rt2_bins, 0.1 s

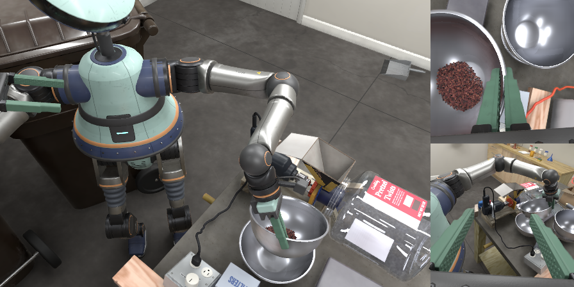R 292 -78 536, -8 96 -28, 99 10 7, 80. L 575 403 274, 46 29 -84, 85 -41 33, 5. Camera 903 191 1031, -65 9 -75, 13 99 1

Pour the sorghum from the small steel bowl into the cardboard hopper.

0 128 128 128 128 128 128 0 122 134 144 117 122 127 255
